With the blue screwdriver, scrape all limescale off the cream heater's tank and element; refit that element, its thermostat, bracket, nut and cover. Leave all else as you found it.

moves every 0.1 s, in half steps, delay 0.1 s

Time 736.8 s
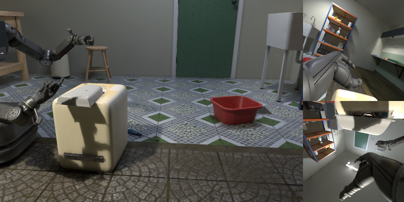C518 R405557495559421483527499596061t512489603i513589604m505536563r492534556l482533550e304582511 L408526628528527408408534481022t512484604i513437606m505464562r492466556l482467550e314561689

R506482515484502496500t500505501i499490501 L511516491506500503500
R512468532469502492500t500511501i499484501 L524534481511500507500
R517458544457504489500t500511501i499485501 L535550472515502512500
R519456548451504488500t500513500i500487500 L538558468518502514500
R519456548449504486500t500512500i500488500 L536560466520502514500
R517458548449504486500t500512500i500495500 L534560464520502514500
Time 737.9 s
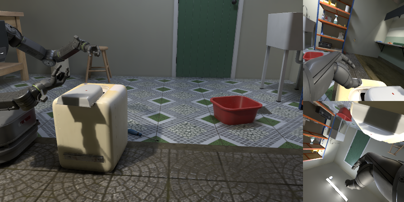C518 R410545511547415524535542584019t513516605i513559605m505536562r492534555l482533550e309577505 L419545617520549415403523490022t512484604i513437606m505464562r492466556l482467550e325559680

R508474539450502480500 L519554454526506515500
R508478539452502480500 L515552453527508513500
R506480537452500480500m500499500 L513548453525508513500
R506484535452500480500 L511546455525508513500
R504488533452500478500 L507544457527508513500
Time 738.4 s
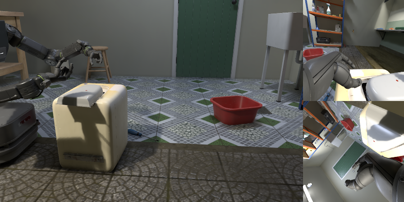C518 R411541520537422550542562566023t513515605i513563605m505537563r492534556l483533550e312573502 L423557608511564424401514498022t512484604i513437606m505464562r492466556l482467550e332557674

R505490531452500478500 L505542458527508513500
R503494530452498478500 L503538458527508511500
R503496527450498478500 L503538460527508511500
R501500524452498478500 L500536462527510511500
R501500522452496478500 L498534464527510509500
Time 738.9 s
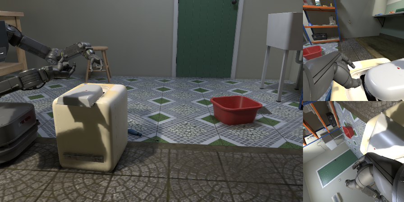C518 R412540526526437573552573544022t513515604i512563605m505536563r492534556l483533550e315568498 L424566600501576436400505505022t512484604i513437606m505464562r492466556l482467550e337554666

R502504520452496478500 L498530466527510509500
R500506518452496476500 L496528465527510509500
R500508516452496476500 L495526469525508509500
R501510512452494476500 L497518477519506506500
R501512510452494476500
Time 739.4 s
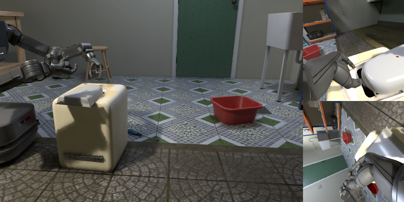C518 R412542531516460590563575521022t513515604i512563605m505536563r492534556l483533550e318564495 L424573594492586450401497512022t512484604i513437606m505464562r492466556l482467550e342551659

R501516508452492478500 L498502496
R499516506452492478500
R500518504452492478500e503468472
R500520500454492477500e502468468
R500522496454492477500
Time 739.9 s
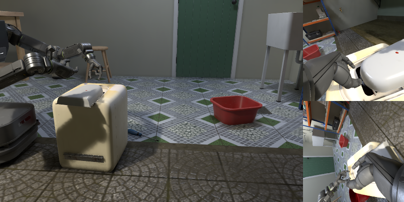C518 R412546533508489599573568502022t513515604i512563605m505536563r492534556l483533550e320560492 L423574592490589455401495513022t512484604i513437606m505464562r492466556l482467550e343550657

R499524494454490479500
R499524492452490478500
R499526490452488478500
R500526486452488478500
R500528484452488480500
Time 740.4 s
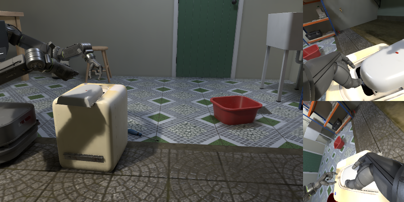C518 R412552531502519598583555488022t513515604i512563605m505536563r492534556l483533550e320555487 L423574592490589455401495513022t512484604i513437606m505464562r492466556l482467550e343550657

R500528480452488480500
R500528480452488480500
R501528476452486480500
R501528474452486482500
R499528470452486482500
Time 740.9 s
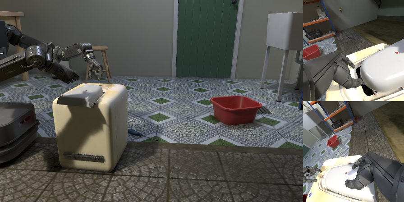C518 R413558527499549587591538480022t513515604i512563605m505536563r492534556l483533550e320552485 L423574592490589455401495513022t512484604i513437606m505464562r492466556l482467550e343550657

R500528468454486483500
R500528466453486485500
R500526464451484484500
R500526464451484484500
R501524460451484486500
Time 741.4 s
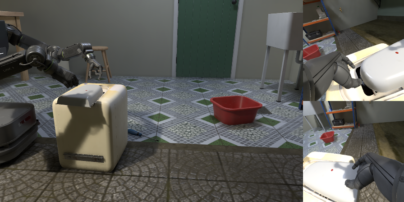C518 R413565520498574568596521480022t513515604i512563605m505536563r492534556l483533550e320550483 L423574592490589455401495513022t512484604i513437606m505464562r492466556l482467550e343550657

R499524458451484486500
R499522458453484489500
R499516470465488490500
hold
hold
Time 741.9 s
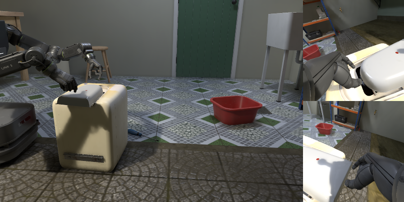C518 R413571512500591542599507486022t513515604i512563605m505536563r492534556l483533550e319548481 L423574592490589455401495513022t512484604i513437606m505464562r492466556l482467550e343550657

hold
hold
hold
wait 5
R500530500504500502500 L500524496502500500500
R502558500506500503500 L503548490504500502500
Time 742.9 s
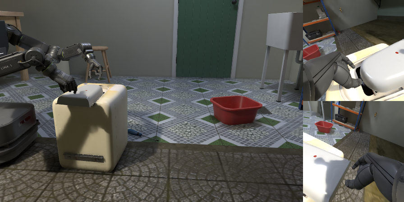C518 R413571511500592539599505487022t513515604i512563605m505536563r492534556l483533550e318547481 L423574592490589455401495513022t512484604i513437606m505464562r492466556l482467550e343550657

R502568502506500503500 L501556488506500503500
R502558504 L501550490
R499542506 L499538494
R499532508 L499532492
R499522512 L497522490
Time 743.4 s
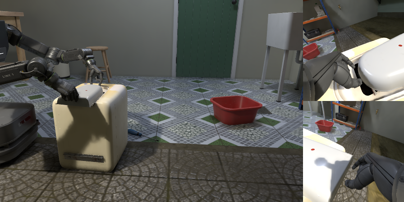C518 R414582511499591541599507488022t513515604i512563605m505536563r492534556l483533550e318551482 L424583591488590457401493513022t512484604i513437606m505464562r492466556l482467550e343552654

R500512516 L496512485
R502504520 L496504481
R502500520 L496500481
R502500516 L498498486
hold
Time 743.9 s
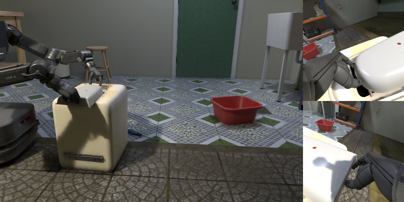C518 R414584514499591541599507487022t512515604i512563605m505536563r492534556l483533550e318553484 L424586588489590458401493512022t512484604i512437606m505464562r492466556l482467550e343553652

Ri501500500 L497498494498502500500
Rt502500500
Li502500499
Rt503500500i502499501
Lt501500500
L497498494
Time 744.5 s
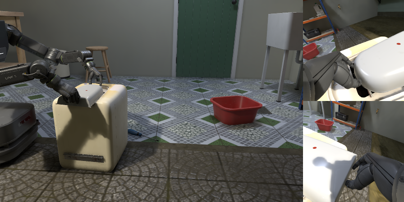C518 R414584514499591541599507487022t511515604i511563605m505536562r492534556l483533550e318553484 L424586588489590458401493512022t512484604i511436605m505464562r492466556l482467550e343553651

Rt504500500 Lt501499500i502500501
Ri503499500 Lt501493499i502507500m500500499r500500499
Lt502486497i503513498m500500497r500500497l500500498
R499498508 Lt502483497i503517497l501500498
R499492508t504501501 L497492494t502490498i502513498m500500497
R499486508 L497484492t503497500i502508499m500500497r500500498l501499498
R499480508t505501501 L497478492t503502501i501503500r500500498l500500498
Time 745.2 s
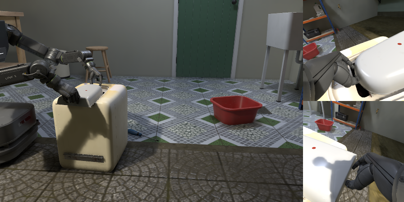C518 R414584514499591541599507487022t511515604i512563605m505536562r492534556l483533550e318553484 L424586588489590458401493512010t510475603i512441604m505464559r492466553l483467548e343553651

R499476510t506501500i503499500 L497476494t503503501i501501500m500500497r500500498
R499480524502500496500 L499478506498502496500t503504501i501499501m500499498r500499498l500500498
R500486538503502492500 L502482520499504492500t503505501i501498501m500499500l500499499
R498494550503502490500t506500500 L506486533499506490500i501498500m500500502r500499500l500499501
R498496554503504488500t506501500i502498500e497512508 L508490537499506488500t503503500i501499500r500500502l500500502e495496530
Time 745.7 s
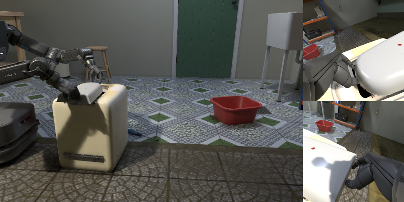C518 R414581516501591541599505486022t511515605i513564605m505536562r492534556l483533550e318552484 L424582589490590458401495513015t510479604i512440605m505463556r492466550l482467545e343552653

R499498544t507501500 L505492529t503503500m500500503
R498498532 Li501500500m500500502r500500502l500501502
Li501500500m500500502
Lr500500501
Li501500500m500500501
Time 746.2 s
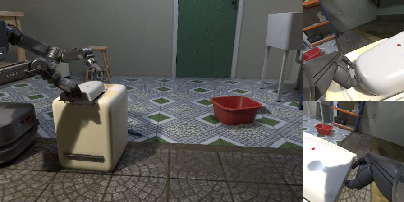C518 R414581522506591541599501484022t512515605i513563605m505536562r492534556l483533550e317554484 L426581595494591458401500515018t510481604i512438605m505463559r492465553l482467548e342552657

Ri501499501 Lm500500501r500501501
Lt503502501l500500501
hold
Ri501499500 Lm500500501
hold
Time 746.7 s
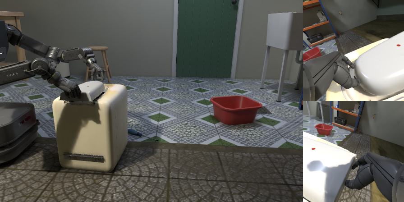C518 R414581522506591541599501484022t512515605i513563606m505536562r492534556l483533550e317554484 L426581595494591458401500515020t509483604i512437605m505464561r492466554l482467549e342552658

Rt507502499
Ri501499499
R502498518 L499498506
R504498533t508502500 L502498520
R507498547t508503500 L504500533
R506500553t503504500i500497500r500500499 L503500541
R508500555t502509499i501492499m500500498r500500498l500500498 L505500543
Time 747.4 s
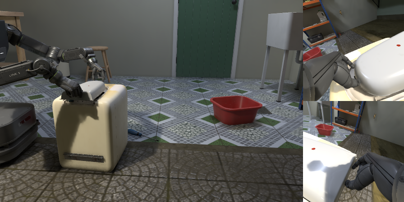C518 R415581526506591542599501485023t512515604i513563605m505536562r492534556l483533550e319554486 L426581599494591458401500515020t509483604i512437605m506464561r492466554l482467549e342551659

R508500555t502514498i501486498m500500497r500500497 L505500543
R505498545i502487498 L504498533
Rt501505499i501494499m500500497r500500498l501500498
Rt501498501i501501500m500500497r500500498 L499498506
Rt500495502i500504501r500500498l500500498
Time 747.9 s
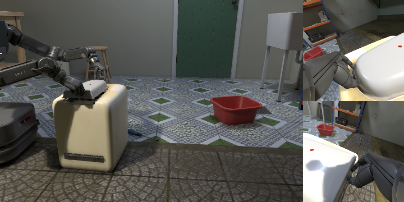C518 R416581533506591542599501484006t513526602i513554604m505536559r492534553l483533548e321556490 L427582606494591458401500515020t508483604i512437605m506464561r492466554l482467549e341551663

Rt500494501i500504501r500500498
Rt500494501i500504501m500501499r500501499l500501499
Ri501503501m500501501l500501500
R499498506t501496500i501502500r500501501
Ri501502500m500500503r500500502l500500502
Rt502497501
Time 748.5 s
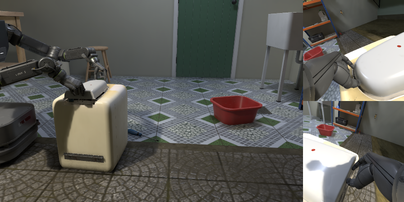C518 R416581534506591542599501484016t511520604i512560605m505537557r492534551l482534546e322556490 L427582606494591458401500515020t509483604i512437605m506464561r492466554l482467549e341551663

Rm500500502r500500502
hold
R502500504m500500501l500500501 L500500496
R506504505m500500501 L503504494
R507510505t502498500 L505510494
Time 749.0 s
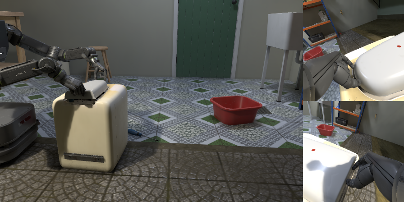C518 R416582534506591542599501484017t511519604i512561605m505536560r492534554l482533548e322556490 L428582606494591458401500515021t510484604i512437605m506464561r492466554l482467549e341551663

R506516505m500500501 L503516494
R502514504r500500501
L498512496
hold
hold
